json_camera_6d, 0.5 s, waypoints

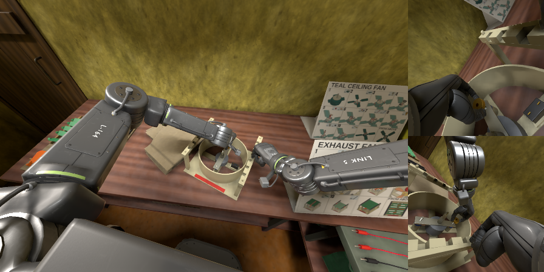R 191 80 551, -10 36 93, -24 -91 33, 0, tips 18 37 68, 14 40 105, 5 37 63, -9 34 55, -19 32 50. L 114 47 677, -4 59 80, -57 65 -50, 10, tips 13 -24 105, 13 -56 105, 5 -38 53, -9 -36 47, -18 -35 43. Base. Head 14 49. Camera 1415, 0 -66 -75
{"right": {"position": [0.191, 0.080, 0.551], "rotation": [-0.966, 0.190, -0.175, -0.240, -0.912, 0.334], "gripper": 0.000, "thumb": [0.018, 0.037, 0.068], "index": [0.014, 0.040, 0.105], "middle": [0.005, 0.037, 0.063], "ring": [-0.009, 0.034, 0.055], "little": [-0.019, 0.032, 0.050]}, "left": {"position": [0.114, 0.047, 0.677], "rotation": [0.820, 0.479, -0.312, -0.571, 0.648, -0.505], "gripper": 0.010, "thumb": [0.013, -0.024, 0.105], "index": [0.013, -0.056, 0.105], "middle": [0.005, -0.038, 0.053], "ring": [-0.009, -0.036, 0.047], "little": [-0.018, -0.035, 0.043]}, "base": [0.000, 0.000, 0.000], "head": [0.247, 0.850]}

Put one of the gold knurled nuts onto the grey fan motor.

{"right": {"position": [0.191, 0.084, 0.557], "rotation": [-0.966, 0.190, -0.173, -0.240, -0.906, 0.348], "gripper": 0.000, "thumb": [0.018, 0.037, 0.068], "index": [0.014, 0.038, 0.104], "middle": [0.005, 0.037, 0.063], "ring": [-0.008, 0.034, 0.056], "little": [-0.019, 0.032, 0.051]}, "left": {"position": [0.114, 0.051, 0.684], "rotation": [0.819, 0.486, -0.306, -0.571, 0.636, -0.519], "gripper": 0.000, "thumb": [0.014, -0.036, 0.102], "index": [0.014, -0.045, 0.102], "middle": [0.005, -0.038, 0.053], "ring": [-0.009, -0.036, 0.047], "little": [-0.018, -0.035, 0.042]}, "base": [0.000, 0.000, 0.000], "head": [0.247, 0.850]}
